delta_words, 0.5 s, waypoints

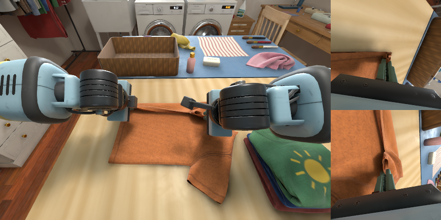R 136 334 274, 3 81 59, 3 -59 81, 3. L -125 344 326, 3 81 58, 4 -58 81, 3. Base. Camera 1172, 0 75 67, 100 0 0

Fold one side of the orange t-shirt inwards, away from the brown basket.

R left 1 down 3 near 22 tipaway 1 close 3 L near 4 close 3 B500500500
